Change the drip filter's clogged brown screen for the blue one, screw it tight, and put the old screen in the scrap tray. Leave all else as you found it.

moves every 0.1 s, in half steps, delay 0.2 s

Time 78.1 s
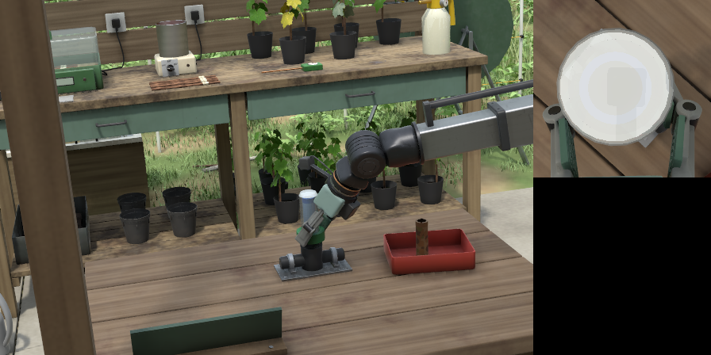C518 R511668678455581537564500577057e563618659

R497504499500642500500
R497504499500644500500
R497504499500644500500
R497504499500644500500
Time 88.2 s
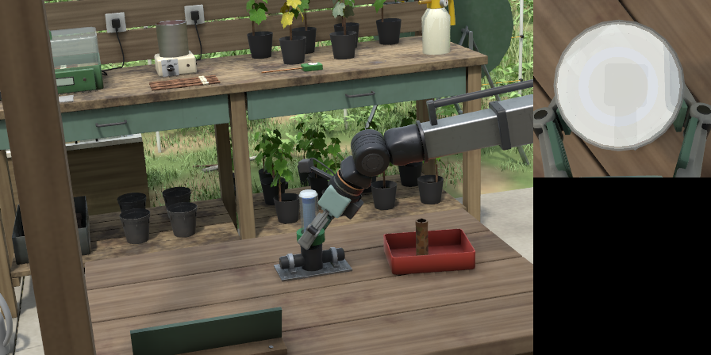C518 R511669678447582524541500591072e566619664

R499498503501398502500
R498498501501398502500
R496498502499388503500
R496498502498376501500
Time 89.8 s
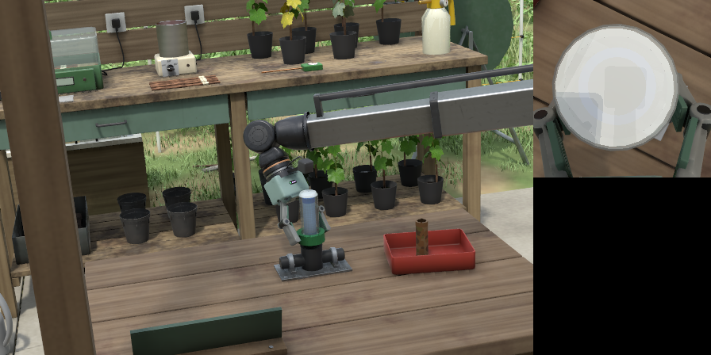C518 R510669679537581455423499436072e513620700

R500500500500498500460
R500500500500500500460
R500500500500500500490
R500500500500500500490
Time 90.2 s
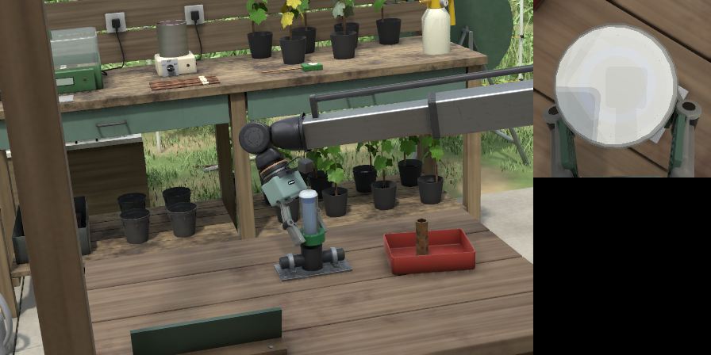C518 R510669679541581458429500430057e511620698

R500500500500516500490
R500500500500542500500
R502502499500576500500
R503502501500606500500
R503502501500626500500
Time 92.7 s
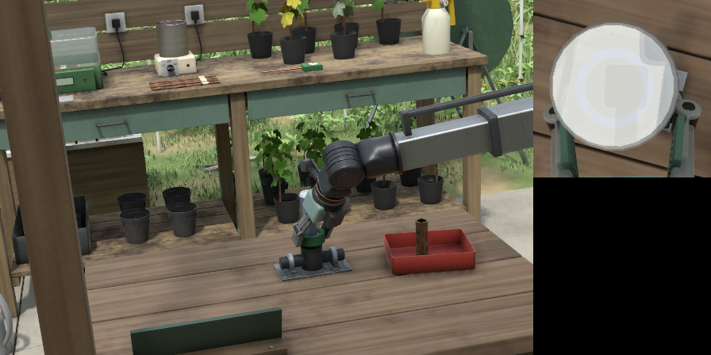C518 R511669678472581551588500547057e551620650

R496502500502644499500
R496502502502640499500
R498502501502622499500
R498502501502598499500
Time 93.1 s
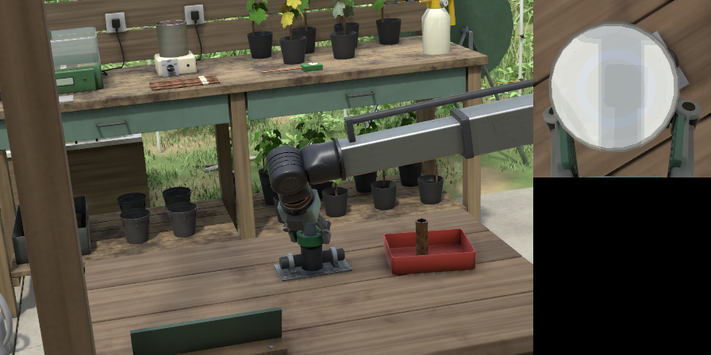C518 R510669678523581553591500460057e525620648

R498502501502562499500
R500500500502532499516
hold
hold
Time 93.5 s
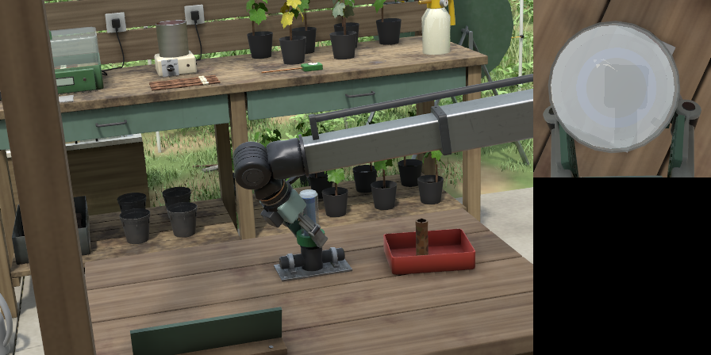C518 R510669678547581535559500420057e509620658

R500500500
hold
hold
R500500500500474500500
R502500499500446500500
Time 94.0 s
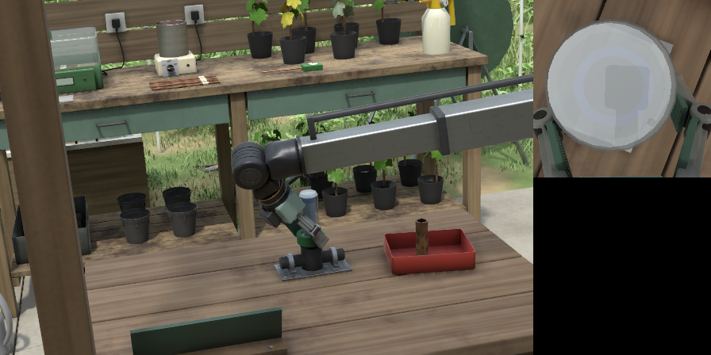C518 R510670678548581534557500418073e508621659

R504500498500410500500
R504500498500384500500
R502500499500366500500
R502498499500358500500
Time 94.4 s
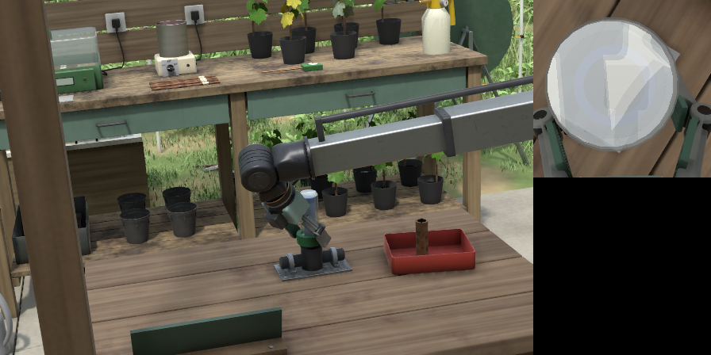C518 R510670678539581544575500434073e513621654

R503498501502356499500
R504498500502356499500
R504498500501358502500
R503498501499362503500
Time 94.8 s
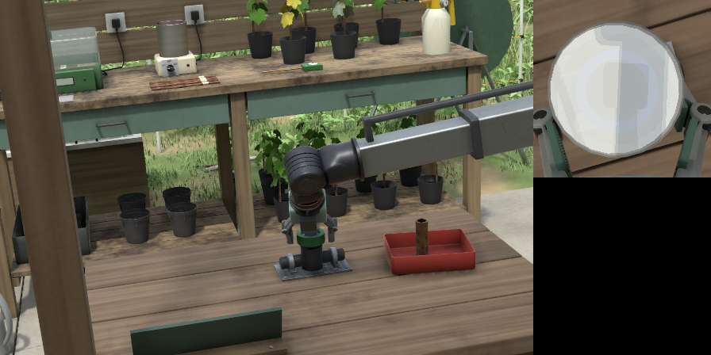C518 R511670678498581558600500505073e537620647

R503496501499372503500
R501496502499382503500
R501498502499392503500
R500498504499398503500
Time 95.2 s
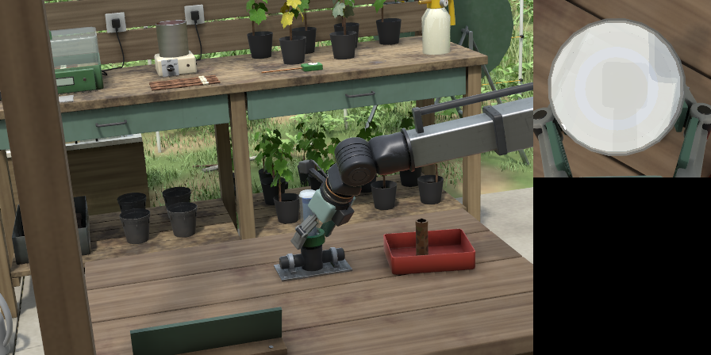C518 R511670678462582543574499567073e560620656

R500498504502402504500
R500498504501402502500
R499498503501400502500
R497498504499398503500
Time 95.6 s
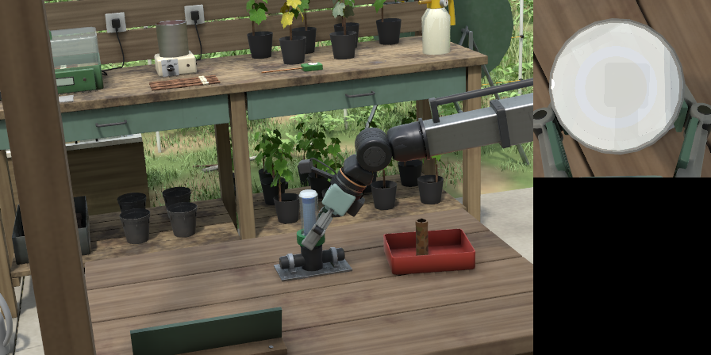C518 R512670678444582512522500598073e569619671

R496498502499392503500
R496498502498380501500
R497498499498368501500
R496498502498358501500
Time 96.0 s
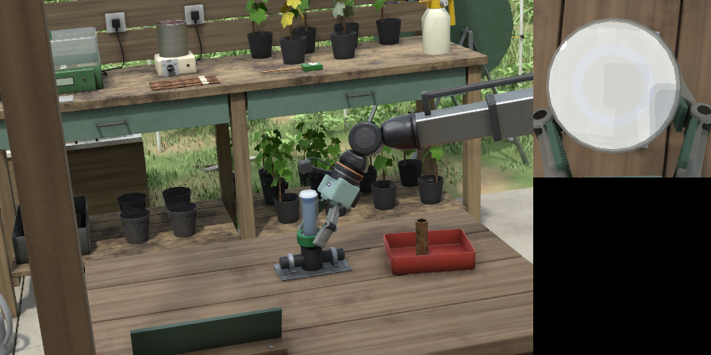C518 R511670679447581477460500592073e566620688

R497498499498354501500
R496498502498354501500
R497498499498354501500
R497498499499356498500
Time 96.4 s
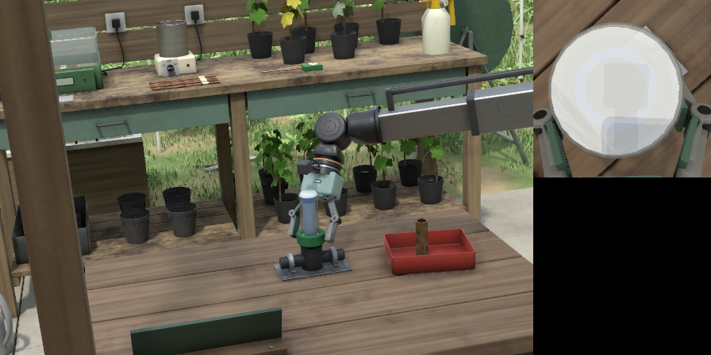C518 R511670679472581449413500548073e548620703

R497500499499362498500
R497500499501382497500
R497498499501410497500
R499498498501446497500
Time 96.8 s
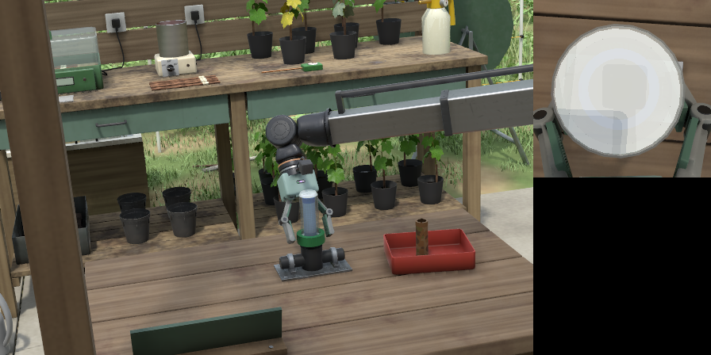C518 R511670679517581444405499470073e522620704

R500498500499474498460
R500500500500490500460
R500500500500498500460
R500500500500500500460
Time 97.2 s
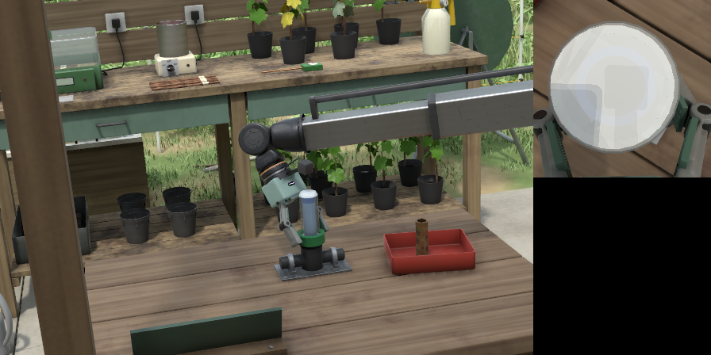C518 R510670679542581459430500428073e511621698

R500500500500500500490
R500500500500500500490
R500500500500510500490
R500502500500532500500
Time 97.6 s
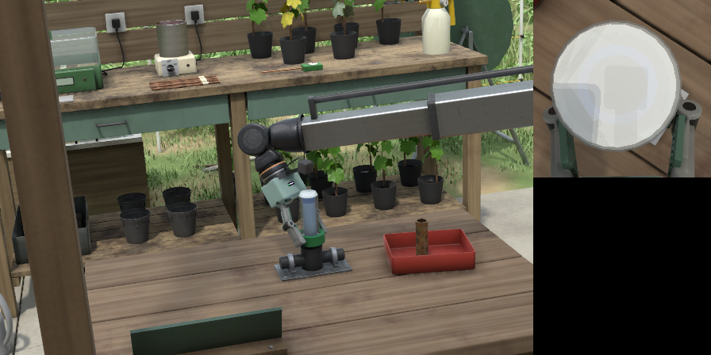C518 R510669679543581459431500428057e510621698

R500502500500562500500
R503502501500596500500
R503502501500620500500
R503502501500634500500
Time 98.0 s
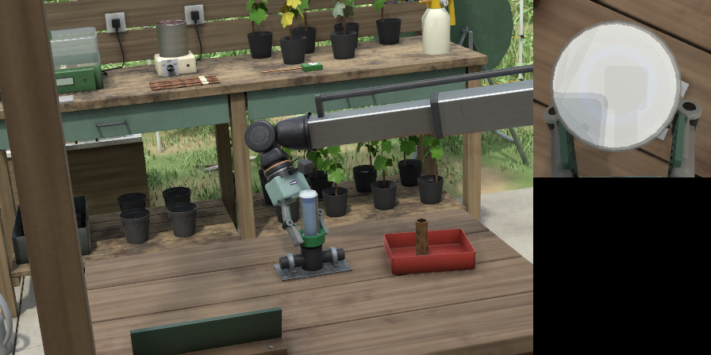C518 R510670679533581451417500444057e514621701

R503502501500638500500
R504502498500640500500
R504502498500640500500
R504502498500642500500
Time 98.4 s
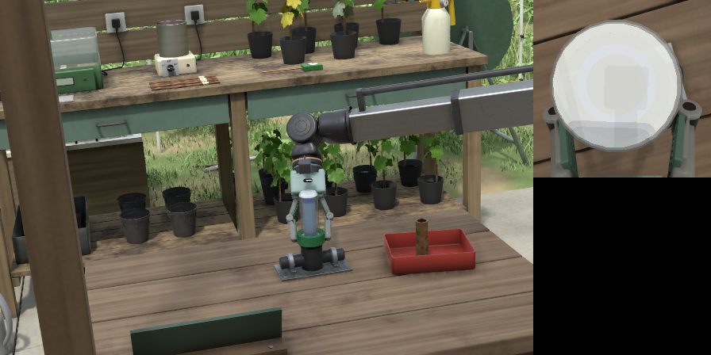C518 R511670679492581442401500514057e536620706

R503502496500638500500
R501502497500628500500
R501502497500616500500
R501502497500608500500
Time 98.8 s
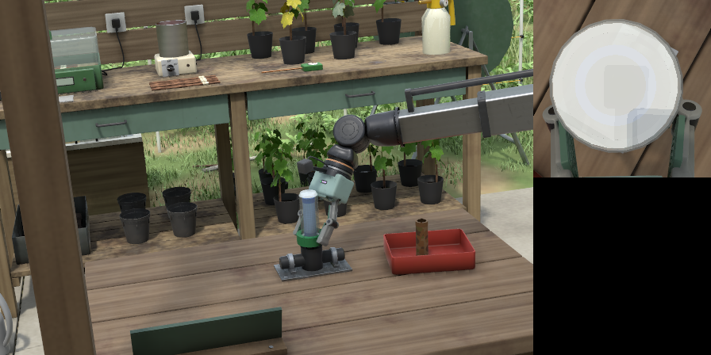C518 R511670679453581465441500580057e560620696

R501502497500602500500
R500502496500598500500
R500502496500596500500
R500502496500598500500
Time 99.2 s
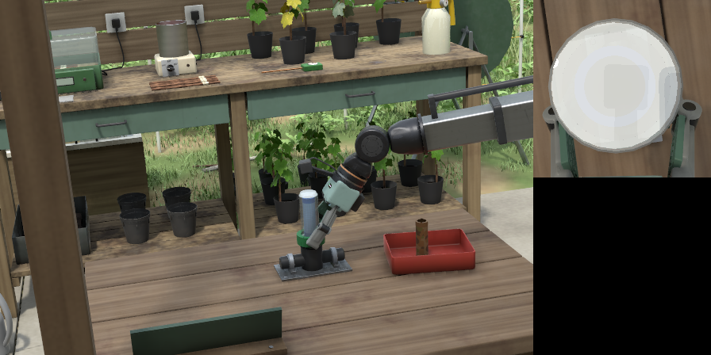C518 R511670679442581495491500600057e569620678

R498502496500602500500
R498502496500610500500
R498502496500622500500
R496502497500630500500
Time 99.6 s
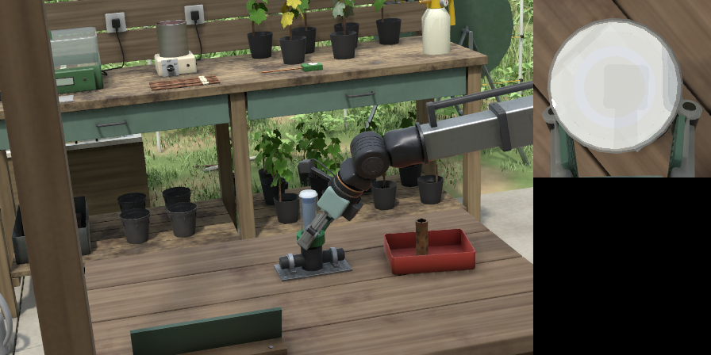C518 R511670678450581530552500586057e566620663

R496502497500632500500
R497502499500618500500
R497502499500596500500
R497502499500576500500
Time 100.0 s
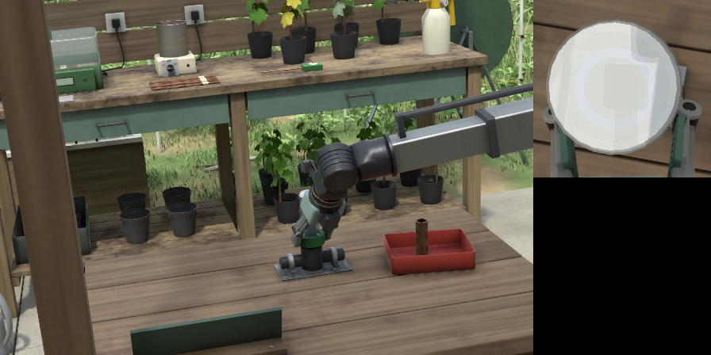C518 R511670678482581556595500531057e549620649

R499502498500564500500
R499502498500558500500
R497502499500556500500
R497502499500554500500
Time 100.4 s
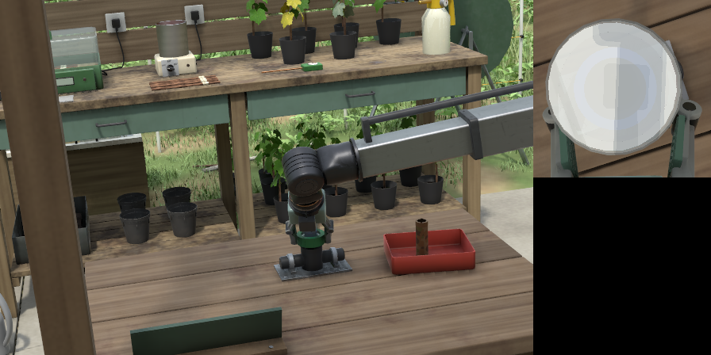C518 R511670678507581558599500488057e533620647

R497502499502550499500
R499502498502536499500
R499500498500524500500
hold
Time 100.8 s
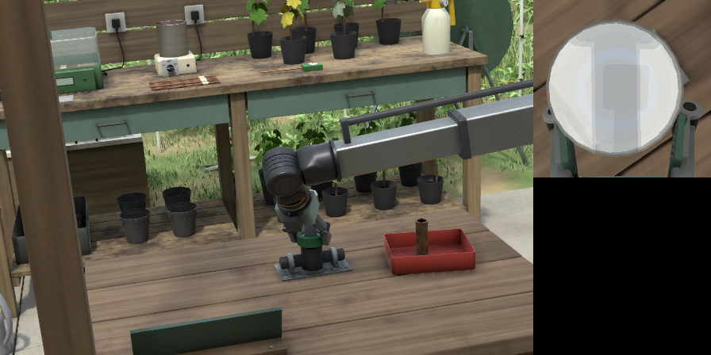C518 R511670678523581554592500461058e523621648

hold
hold
R498500496500506500523
hold
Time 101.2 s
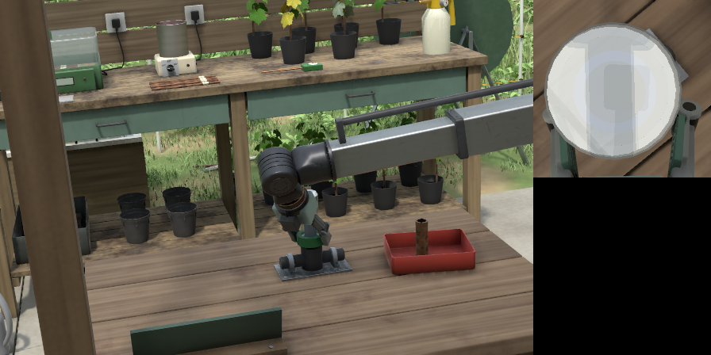C518 R511670678526581553590500456057e521621649

hold
hold
R499500498500502500516
R493488488
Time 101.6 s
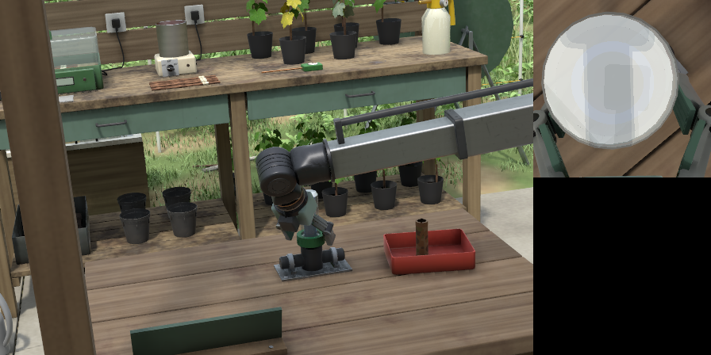C518 R510670678527581552589500454080e520621649

R486474474
R478454455498500501500
R470438441494500501500
R467420436487500505500
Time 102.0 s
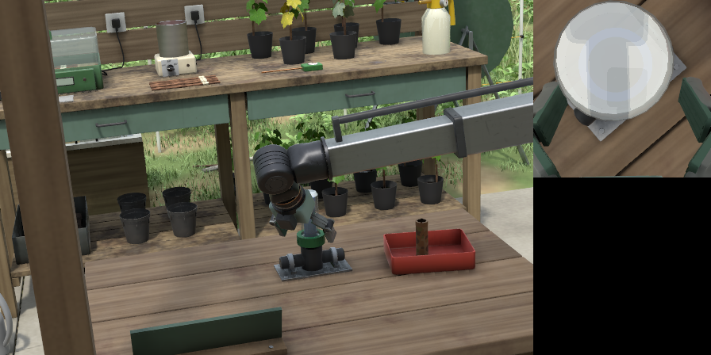C518 R509668675527581552589500454096e519619648

R467410436479500512500
R468402438470500516500
R469400439465500519500
R474412448466500517500
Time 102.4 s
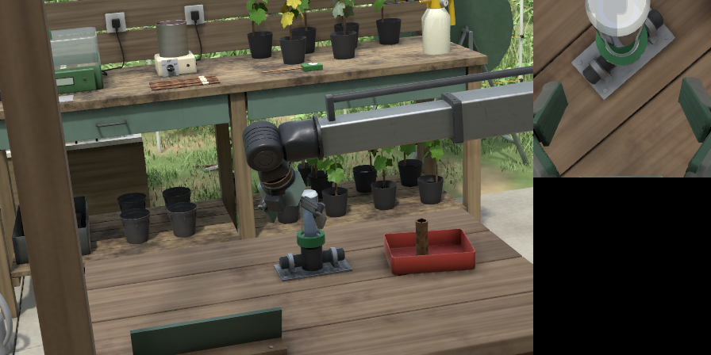C518 R504655665524586546589500454096e515607642

R481430460473500513500
R487456475482500508500
R493478488491500505500
hold
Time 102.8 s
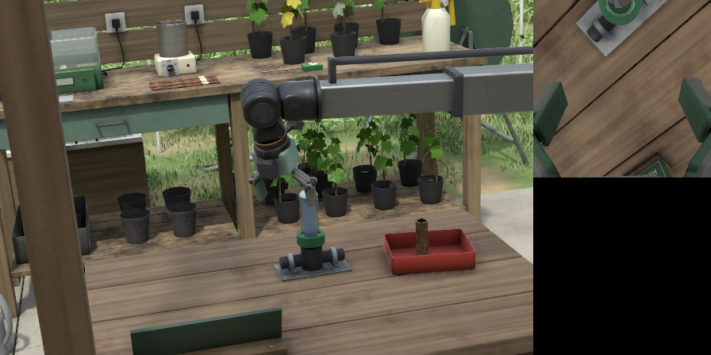C518 R500642658516594531589500454096e516590642

hold
hold
hold
hold
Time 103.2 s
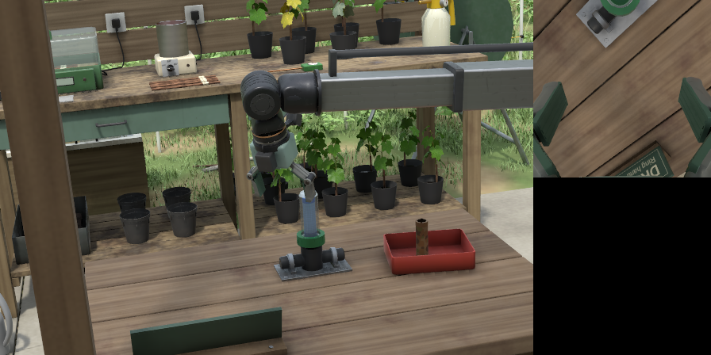C518 R499639656514595527589500454096e516586643

hold
hold
hold
hold
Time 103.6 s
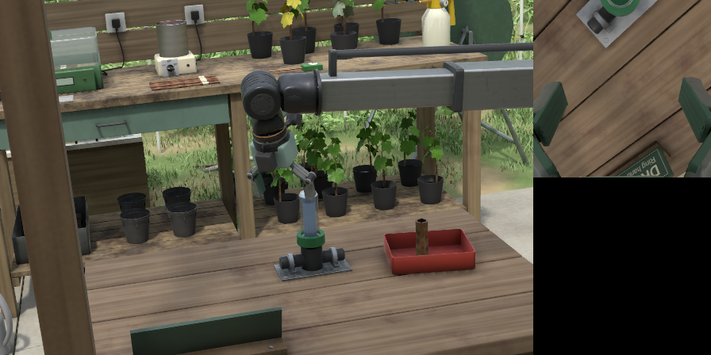C518 R499639656514595527589500454096e516586643

hold
hold
hold
hold
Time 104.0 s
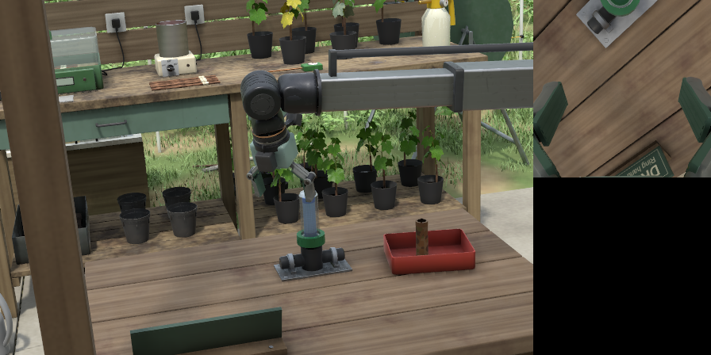C518 R499639656514595527589500454096e516586643

done
